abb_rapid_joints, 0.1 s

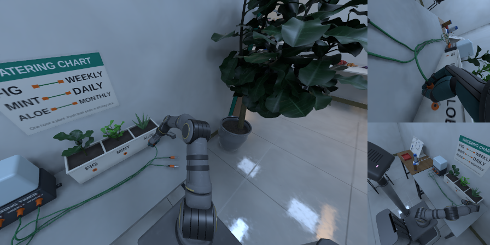R joints 46 48 30 83 25 55 -136, 546 -98 50, 36 0 -93, 2 100 0, 0, tips 12 35 103, 18 44 104, 3 46 104. Torso joints 525. Base. Camera 5 102 688, 59 -50 -63, -65 -76 0
MoveAbsJ [46.0,48.2,29.7,82.8,24.9,55.0,-136.3], vmax, fine, tool0;
g_MoveTo 0.0;
Set_thumb [12.3,35.4,102.9];
Set_index [18.0,44.4,104.5];
Set_middle [3.2,45.5,104.2];
Set_torso [524.8];
Set_base [0.0,0.0,0.0];

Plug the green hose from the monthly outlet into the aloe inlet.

MoveAbsJ [45.4,46.3,27.8,87.7,27.5,50.2,-128.5], vmax, fine, tool0;
Set_thumb [13.1,36.8,102.5];
Set_index [17.0,41.8,103.4];
Set_middle [3.2,45.8,104.4];
Set_base [0.0,-0.2,0.0];
